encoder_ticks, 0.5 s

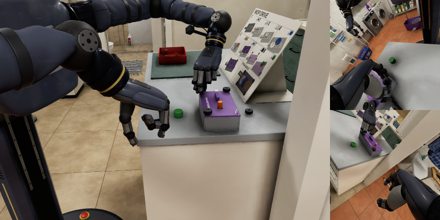R joints 100 54 -95 127 77 -56 32, 453 -107 1005, 0 0 -100, 69 72 0, 27, tips 15 17 124, 15 75 125, 6 43 74, -10 41 66, -21 39 59. L joints 96 67 -103 96 128 -73 -79, 465 296 949, 0 1 -100, 15 99 1, 24, tips 14 -26 124, 23 -65 125, 5 -66 125, -10 -43 56, -22 -42 51. Torso joints 674. Base. Camera 656 -509 1286, -34 83 -45, 93 36 -4
3181,2666,962,3492,2925,1412,2413,27,15,17,124,15,75,125,6,43,74,-10,41,66,-21,39,59,3146,2815,872,3138,3505,1220,1150,24,14,-26,124,23,-65,125,5,-66,125,-10,-43,56,-22,-42,51,674,0,0,2048

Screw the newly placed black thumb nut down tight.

3181,2666,962,3492,2924,1412,2414,27,15,18,124,15,75,125,6,43,73,-10,41,66,-21,38,59,3172,2967,854,3380,3146,1504,1895,32,15,-23,124,23,-69,125,6,-70,125,-10,-40,65,-21,-39,58,674,0,0,2048
